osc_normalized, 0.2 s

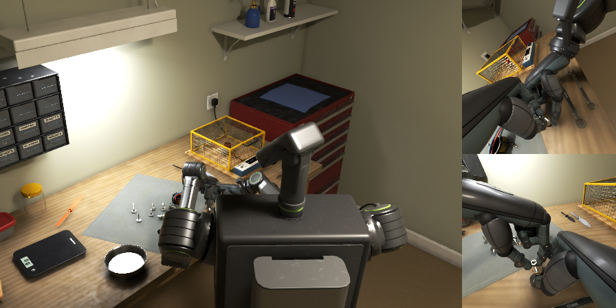R 757 174 879, -35 60 -72, 87 50 0, 9, tips 18 37 148, 19 76 149, 8 53 75, -12 51 67, -26 50 61. L 756 179 910, 0 -1 -100, -91 41 0, 1, tips 18 -41 148, 19 -68 150, 8 -52 78, -12 -50 69, -25 -49 63. Camera -845 220 2075, 86 -7 -50, -5 -100 4

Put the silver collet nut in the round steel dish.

[-0.001, -0.002, 0.001, 0.000, 0.000, 0.000, 1.00, 0.000, 0.000, 0.000, 0.000, 0.000, 0.000, 0.000, 0.000, 0.000, 0.000, 0.000, 0.000, 0.000, 0.000, 0.000, 0.002, -0.002, 0.015, -0.008, -0.001, 0.164, 1.00, 0.000, 0.000, 0.000, 0.000, 0.000, 0.000, 0.000, 0.000, 0.000, 0.000, 0.000, 0.000, 0.000, 0.000, 0.000]
